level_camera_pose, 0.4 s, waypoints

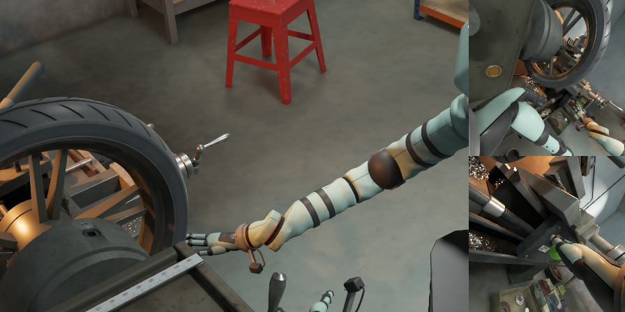R -172 1237 1296, -41 90 13, -86 -43 27, 25, tips 46 87 63, 24 121 80, 3 129 85. L 27 971 903, 0 37 93, 97 -21 8, 81, tips 13 10 103, 18 -89 104, 3 -89 105. Camera 1937, -5 59 81, 100 9 0
R457809574459590513414457527025t500500500i500500500m500500500 L507743476500537593597479508081t500500500i500500500m500500500

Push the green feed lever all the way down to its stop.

R456816575460591513414458528024i498498502m500498502
